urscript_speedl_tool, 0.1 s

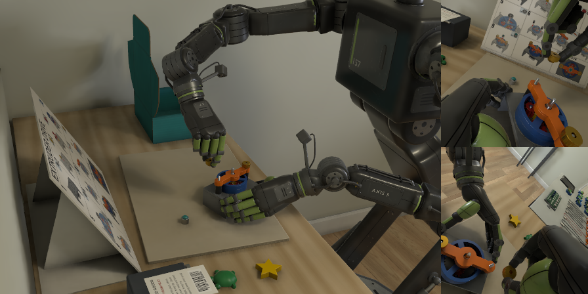R 2 582 1016, 0 100 0, 58 0 -81, 6, tips 15 33 124, 15 62 125, 7 45 63, -10 42 56, -22 42 51. L 81 681 1025, -62 54 57, 68 1 73, 96, tips 16 15 121, 22 -111 120, 5 -111 124, -11 -103 122, -28 -104 103. Base. Camera 1529, 2 48 88, 100 -5 0

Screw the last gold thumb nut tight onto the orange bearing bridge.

speedl(in_tool([0.054, 0.054, 0.032, 0.00, -0.01, -0.60]), a=5) # right
rq_move(255) # right
set_thumb([0.000, 0.000, 0.000]) # right
set_index([0.000, 0.000, 0.000]) # right
set_middle([0.000, 0.000, 0.000]) # right
set_ring([0.000, 0.000, 0.000]) # right
set_little([0.000, 0.000, 0.000]) # right
speedl(in_tool([0.000, 0.000, 0.000, 0.00, 0.00, 0.00]), a=5) # left
rq_move(0) # left
set_thumb([0.000, 0.000, 0.000]) # left
set_index([0.000, 0.000, 0.000]) # left
set_middle([0.000, 0.000, 0.000]) # left
set_ring([0.000, 0.000, 0.000]) # left
set_little([0.000, 0.000, 0.000]) # left
set_base([0.000, 0.000, 0.00])
